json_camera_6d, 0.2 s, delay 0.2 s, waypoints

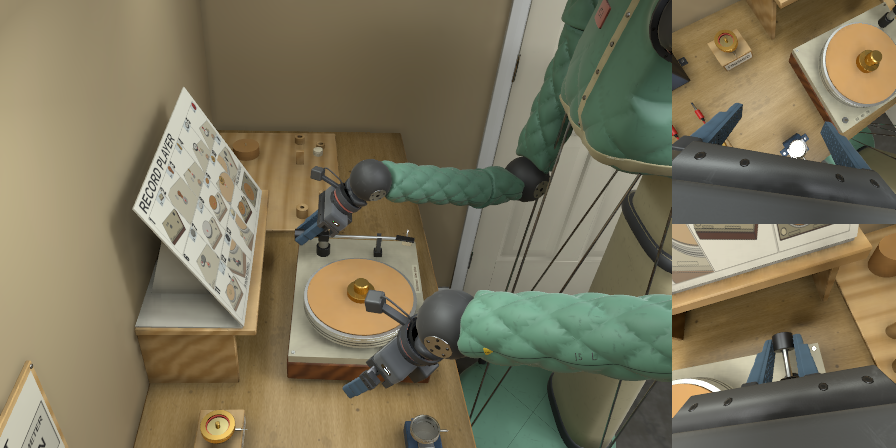R -75 23 1329, -71 55 44, 1 -62 78, 27. L 64 222 919, -40 46 80, 69 -43 59, 110. Base. Camera 1790, 4 -78 -62
{"right": {"position": [-0.075, 0.023, 1.329], "rotation": [-0.706, -0.559, -0.435, 0.010, -0.621, 0.783], "gripper": 0.027}, "left": {"position": [0.064, 0.222, 0.919], "rotation": [-0.610, -0.780, 0.142, 0.686, -0.429, 0.587], "gripper": 0.110}, "base": [0.000, 0.000, 0.000]}

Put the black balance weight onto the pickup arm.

{"right": {"position": [-0.065, 0.025, 1.330], "rotation": [-0.706, -0.559, -0.435, 0.009, -0.622, 0.783], "gripper": 0.000}, "left": {"position": [0.064, 0.221, 0.919], "rotation": [-0.610, -0.780, 0.142, 0.686, -0.429, 0.587], "gripper": 0.110}, "base": [0.000, 0.000, 0.000]}
